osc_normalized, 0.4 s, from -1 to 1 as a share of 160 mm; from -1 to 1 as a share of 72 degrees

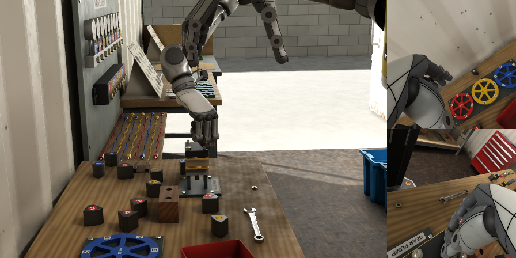R 529 -193 974, 0 -1 -100, -51 86 -1, 0, tips 18 40 122, 19 63 124, 7 47 75, -11 44 67. L 499 343 1265, 0 0 -100, -100 0 0, 104, tips 9 10 133, 25 -112 135, 6 -113 135, -11 -113 131. Base. Camera 570 1071 1349, -1 -97 -25, -100 2 -2

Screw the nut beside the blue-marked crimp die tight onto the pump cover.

[0.002, -0.010, 0.000, -0.003, -0.001, -0.684, 1.00, 0.000, 0.000, 0.000, 0.000, 0.000, 0.000, 0.000, 0.000, 0.000, 0.000, 0.000, 0.000, -0.001, -0.004, 0.002, 0.000, 0.000, 0.000, -1.00, 0.000, 0.000, 0.000, 0.000, 0.000, 0.000, 0.000, 0.000, 0.000, 0.000, 0.000, 0.000, 0.000, 0.000, 0.000]
